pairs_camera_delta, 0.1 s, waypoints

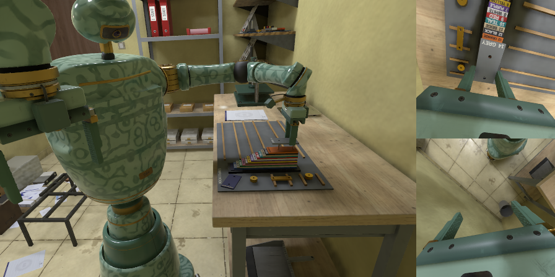R -223 51 362, 5 92 40, 56 -35 75, 110. L 282 0 826, 4 91 40, 4 -41 91, 44. Base. Camera 463, -5 -92 -40

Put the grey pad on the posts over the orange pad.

R: position x=+0 y=+0 z=+0 | L: position x=+0 y=+1 z=+0 grip=-9 | base forward=+0 left=+0 turn_left=+0.0
